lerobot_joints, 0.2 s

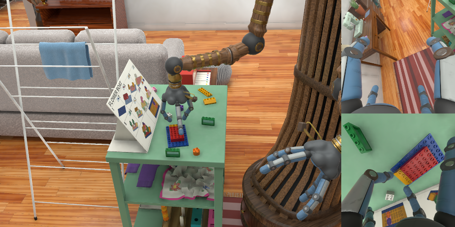R joints 4 6 -2 88 0 -94 18, 578 -272 817, 1 0 -100, 94 -34 0, 48, tips 0 -31 180, 146 0 157, 0 36 181, -139 0 164. L joints 20 3 28 109 43 -90 36, 590 491 1042, 71 -27 -65, -29 -95 8, 195, tips 0 110 179, 110 0 179, 0 -110 179, -110 0 179. Torso joints 566. Base. Camera 1195 1073 1869, -33 -75 -57, -90 44 -7
{"right_j1.pos": 3.9, "right_j2.pos": 6.2, "right_j3.pos": -1.6, "right_j4.pos": 88.3, "right_j5.pos": -0.1, "right_j6.pos": -94.5, "right_j7.pos": 17.7, "right_grip.pos": 24, "right_thumb_x.pos": 0.0, "right_thumb_y.pos": -31.0, "right_thumb_z.pos": 180.1, "right_index_x.pos": 146.1, "right_index_y.pos": 0.0, "right_index_z.pos": 157.5, "right_middle_x.pos": 0.3, "right_middle_y.pos": 36.3, "right_middle_z.pos": 181.3, "right_ring_x.pos": -138.5, "right_ring_y.pos": 0.4, "right_ring_z.pos": 164.0, "left_j1.pos": 19.7, "left_j2.pos": 3.3, "left_j3.pos": 28.1, "left_j4.pos": 109.0, "left_j5.pos": 43.4, "left_j6.pos": -89.9, "left_j7.pos": 36.2, "left_grip.pos": 100, "left_thumb_x.pos": 0.0, "left_thumb_y.pos": 109.7, "left_thumb_z.pos": 178.8, "left_index_x.pos": 109.8, "left_index_y.pos": 0.0, "left_index_z.pos": 178.8, "left_middle_x.pos": 0.0, "left_middle_y.pos": -109.8, "left_middle_z.pos": 178.8, "left_ring_x.pos": -109.8, "left_ring_y.pos": 0.0, "left_ring_z.pos": 178.8, "t1.pos": 566.0, "forward.pos": 0.0, "left.pos": 0.0, "turn_left.pos": 0.0}

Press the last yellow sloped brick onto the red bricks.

{"right_j1.pos": 4.8, "right_j2.pos": 2.3, "right_j3.pos": -1.1, "right_j4.pos": 93.5, "right_j5.pos": -1.5, "right_j6.pos": -96.2, "right_j7.pos": 14.9, "right_grip.pos": 33, "right_thumb_x.pos": 0.0, "right_thumb_y.pos": -43.9, "right_thumb_z.pos": 178.7, "right_index_x.pos": 146.1, "right_index_y.pos": 0.0, "right_index_z.pos": 157.6, "right_middle_x.pos": 0.3, "right_middle_y.pos": 44.1, "right_middle_z.pos": 178.8, "right_ring_x.pos": -146.4, "right_ring_y.pos": 0.4, "right_ring_z.pos": 157.3, "left_j1.pos": 19.7, "left_j2.pos": 3.2, "left_j3.pos": 28.1, "left_j4.pos": 109.0, "left_j5.pos": 43.5, "left_j6.pos": -89.8, "left_j7.pos": 36.2, "left_grip.pos": 100, "left_thumb_x.pos": 0.0, "left_thumb_y.pos": 109.7, "left_thumb_z.pos": 178.8, "left_index_x.pos": 109.8, "left_index_y.pos": 0.0, "left_index_z.pos": 178.8, "left_middle_x.pos": 0.0, "left_middle_y.pos": -109.9, "left_middle_z.pos": 178.8, "left_ring_x.pos": -109.8, "left_ring_y.pos": 0.0, "left_ring_z.pos": 178.8, "t1.pos": 566.1, "forward.pos": 0.0, "left.pos": -0.1, "turn_left.pos": 0.0}
